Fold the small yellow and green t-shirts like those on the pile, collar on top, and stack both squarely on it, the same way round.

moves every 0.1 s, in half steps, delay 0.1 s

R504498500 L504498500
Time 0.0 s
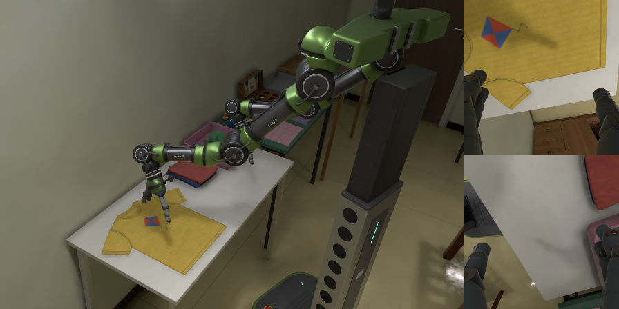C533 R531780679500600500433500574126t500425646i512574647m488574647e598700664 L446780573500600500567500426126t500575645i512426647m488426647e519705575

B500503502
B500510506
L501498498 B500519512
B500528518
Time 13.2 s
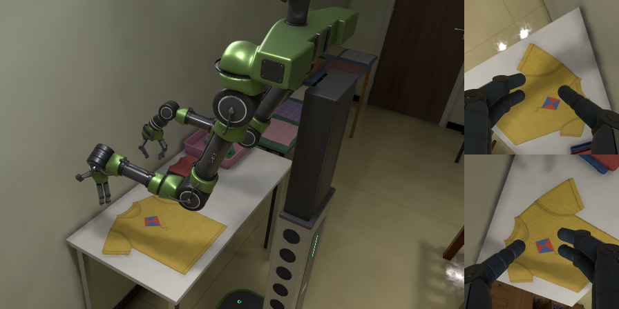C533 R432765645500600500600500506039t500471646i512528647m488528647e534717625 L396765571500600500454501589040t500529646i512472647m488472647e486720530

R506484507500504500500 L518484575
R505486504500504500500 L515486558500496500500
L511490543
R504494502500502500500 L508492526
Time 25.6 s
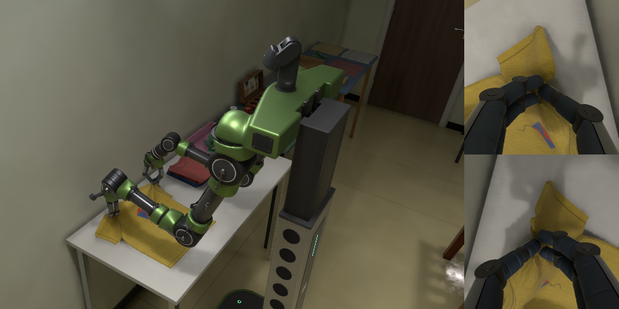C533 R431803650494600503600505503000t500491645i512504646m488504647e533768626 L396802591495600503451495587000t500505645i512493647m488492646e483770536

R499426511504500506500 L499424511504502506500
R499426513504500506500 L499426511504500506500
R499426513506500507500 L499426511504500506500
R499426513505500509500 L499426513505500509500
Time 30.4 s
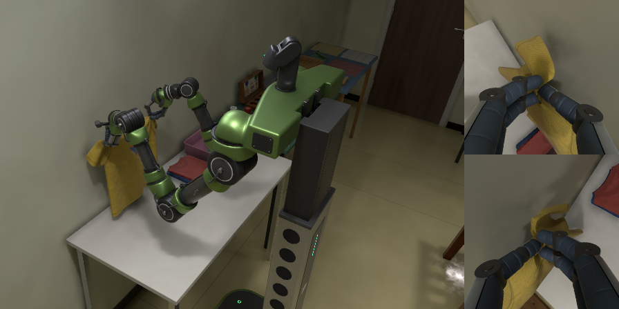C533 R429728669457586526590542512000t500491645i512504646m488503646e516757637 L394728609457587525464458583000t500505645i512493647m488492646e466757553

hold
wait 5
R505506498 L505506498
R509516495499500497500 L511516496501500498500
R515528492 L516530494499500497500
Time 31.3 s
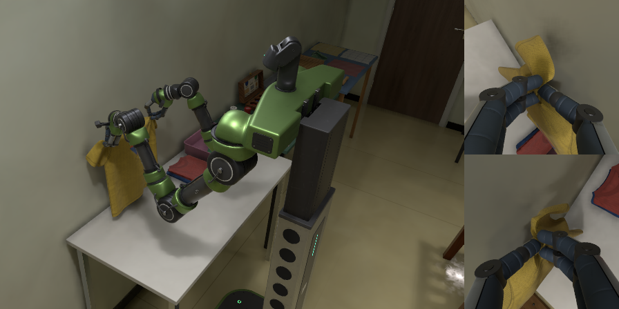C533 R429729668457587526590542512000t500491645i512504646m488503646e516757637 L394728609457587525463458583000t500505645i512493647m488492646e466757553

R520538490497500496500 L520540490
R526550486497500496500 L526552486497500496500
R530558483498500495500 L532558484497500496500
R536562479498500495500 L538560480498500495500
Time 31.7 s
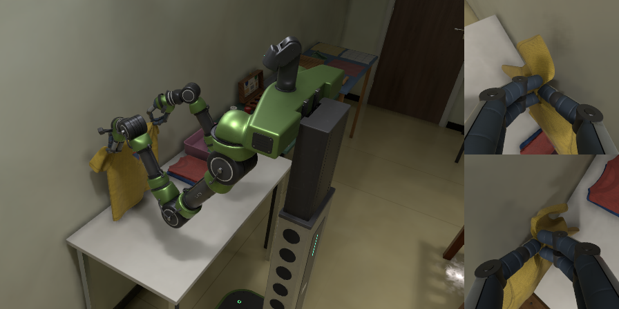C533 R432736667459588524591540511000t500491645i512504646m488503646e521760635 L397736608459588524463459583000t500505645i512493647m488492646e471761550

R540560477498498495500 L541560477498500495500
R542558476 L543558474497502496500
R545556475497498496500 L545556475497502496500
R548554474498498495500 L546554473495502496500
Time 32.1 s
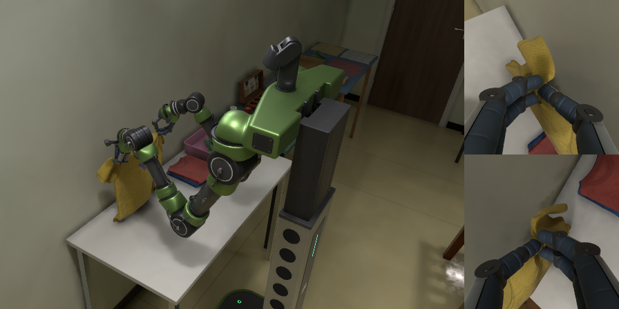C533 R438746663461589523592537512000t500491645i512504646m488503646e530766631 L404746604461589523462461584000t500505645i512493647m488492646e479766544

R548552472 L548554472
R550550473498498495500 L549552470497502496500
R551550471 L552550469497502496500
R552548469498498495500 L552548469497504496500
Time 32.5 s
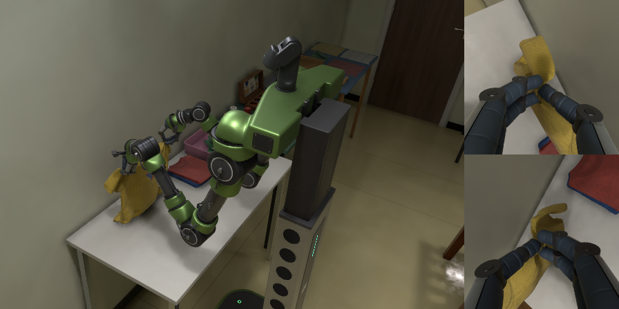C533 R446755658463590522593535512000t500491645i512504646m488503646e540771627 L412755600463590522462463585000t500505645i512493647m488492646e489771538

R552548469 L552548469
R554546470500496496500 L552546469496504498500
R555546468500496496500 L553546467495504497500
R555546468500496496500 L555544468
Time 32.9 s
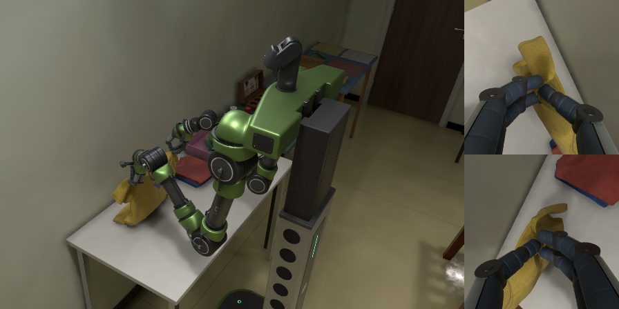C533 R455763653465591521594533513000t500491645i512504646m488503646e551774623 L421763594465591521463466586000t500505645i512493647m488492646e499775531

R555546468500496496500 L555544468497504496500
R555546468500496496500 L555546468497504496500
R555544468498496495500 L555546468495504496500
R555544468498496495500 L552546469
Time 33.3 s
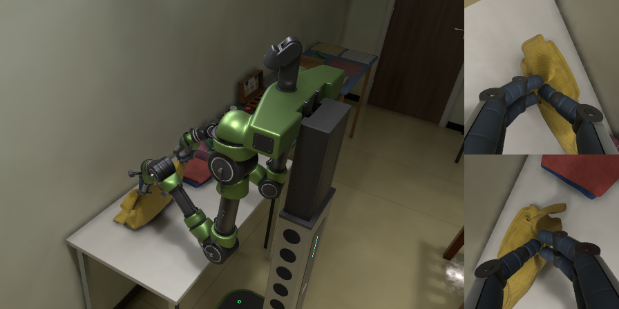C533 R464771648467592520594530516000t500491645i512504646m488503646e564776618 L430771589467592520465468588000t500505645i512493647m488492646e510776523

R554546470 L552546469496504498500
R554548470500496496500 L552546469496504498500
R554548470500496496500 L552546469495504496500
R552548469498496495500 L552548469495504496500
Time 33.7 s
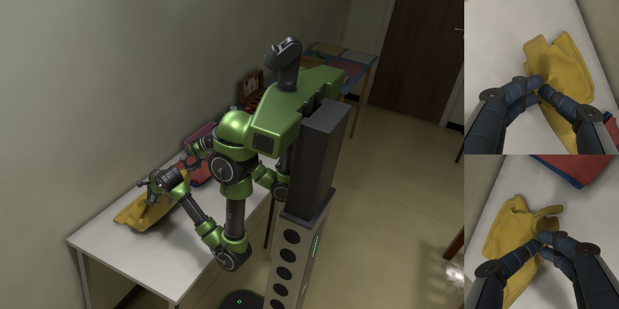C533 R473779643469593519594528517000t500491645i512503646m488503646e576776614 L438779584468593519466471589000t500505645i512493647m488492646e521776515

R551550471498496495500 L551550471495504496500
R551550471498496495500 L551550471495506496500
R551550471498496495500 L551550471495506496500
R549550470496494494500 L549552470495506496500
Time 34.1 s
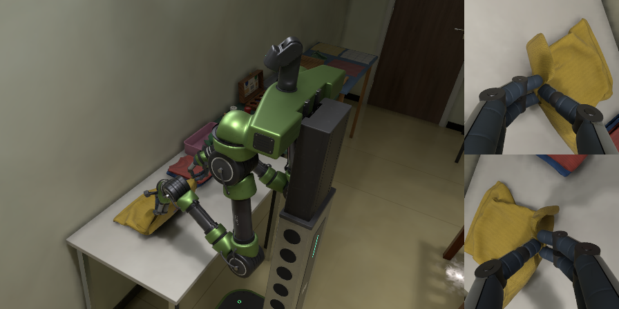C533 R481788638471594517595525519000t500491645i512503646m488503646e589774610 L447788579471594517468474591000t500504645i512493647m488492646e531774508

R548552472497494492500 L549552470495506496500
R548552472497494492500 L548552472494506495500
R548552472497496492500 L547552471494506493500
R548552472497496492500 L547552471494506493500
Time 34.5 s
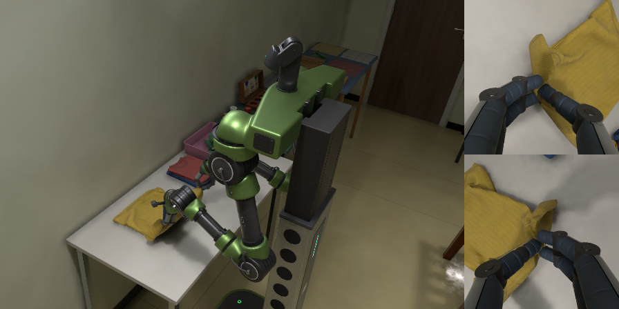C533 R490797633475596515595522522000t500491645i512503646m488503646e599771608 L455797574475596515470477593000t500504645i512493647m488492646e540770501

R548554472497494492500 L547554471494506493500
R548554474497494492500 L548554472494506495500
R548552474497494492500 L548552472494508495500
R548552472497494492500 L548552472495508496500
